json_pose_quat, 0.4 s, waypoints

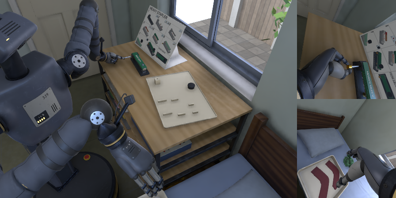R 609 -38 310, 0 0 -100, 100 0 0, 96, tips 15 -12 123, 21 106 124, 4 106 125, -13 107 122, -28 104 102. L -73 703 43, 68 63 -39, 73 -53 42, 4, tips 17 -32 124, 16 -57 126, 7 -45 62, -10 -43 56, -22 -42 51. Base. Camera 806 -273 880, -41 60 -69, 84 54 -3
{"right": {"position": [0.609, -0.038, 0.310], "rotation": [0.000, -0.707, -0.707, 0.000], "gripper": 0.096, "thumb": [0.015, -0.012, 0.123], "index": [0.021, 0.106, 0.124], "middle": [0.004, 0.106, 0.125], "ring": [-0.013, 0.107, 0.122], "little": [-0.028, 0.104, 0.102]}, "left": {"position": [-0.073, 0.703, 0.043], "rotation": [0.074, -0.681, -0.478, -0.549], "gripper": 0.004, "thumb": [0.017, -0.032, 0.124], "index": [0.016, -0.057, 0.126], "middle": [0.007, -0.045, 0.062], "ring": [-0.010, -0.043, 0.056], "little": [-0.022, -0.042, 0.051]}, "base": [0.000, 0.000, 0.000]}

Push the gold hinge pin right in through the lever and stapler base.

{"right": {"position": [0.610, -0.038, 0.310]}, "left": {"position": [-0.072, 0.706, 0.041], "rotation": [0.077, -0.675, -0.467, -0.566], "gripper": 0.000, "thumb": [0.018, -0.046, 0.120], "index": [0.019, -0.041, 0.120]}}
